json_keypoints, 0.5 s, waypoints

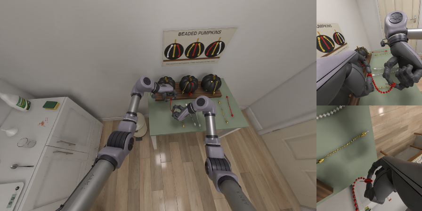R 554 -92 952, 53 75 -39, -70 12 -71, 1, tips 15 34 108, 22 56 109, 5 45 63, -12 43 56, -28 41 51. L 611 -87 1006, -21 -36 -91, -47 85 -23, 1, tips 15 -35 108, 22 -57 109, 5 -45 63, -12 -43 55, -28 -40 51. Base. Head 0 60. Camera 227 0 1592, 50 0 -87, 0 -100 0
{"right": {"points": [490.9, -182.5, 999.7, 561.4, -93.4, 959.9, 546.7, -90.9, 945.0], "thumb": [15.0, 34.4, 108.1], "index": [21.7, 56.2, 109.1], "middle": [5.0, 44.7, 62.5], "ring": [-11.8, 42.6, 55.6], "little": [-27.8, 40.6, 50.6]}, "left": {"points": [635.8, -43.4, 1114.8, 605.7, -77.8, 1003.4, 615.4, -95.4, 1008.1], "thumb": [15.1, -35.1, 108.3], "index": [21.8, -57.0, 109.2], "middle": [5.0, -44.6, 62.9], "ring": [-11.8, -42.7, 55.5], "little": [-27.7, -39.9, 51.1]}, "base": [0.0, 0.0, 0.000], "head": [0.002, 1.046]}

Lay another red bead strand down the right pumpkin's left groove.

{"right": {"points": [491.5, -184.7, 1000.7, 561.1, -94.3, 962.1, 547.5, -92.2, 947.6], "thumb": [16.3, 40.2, 105.9], "index": [21.7, 50.8, 106.6], "middle": [5.0, 44.7, 62.8], "ring": [-11.7, 42.6, 55.5], "little": [-27.4, 39.8, 51.2]}, "left": {"points": [637.1, -43.5, 1118.3, 604.5, -79.1, 1008.0, 613.9, -96.1, 1012.5], "thumb": [16.3, -40.5, 105.8], "index": [20.8, -51.1, 106.2], "middle": [5.0, -44.7, 63.0], "ring": [-11.5, -41.9, 56.1], "little": [-27.5, -40.0, 51.1]}, "base": [-0.1, 0.0, 0.000]}
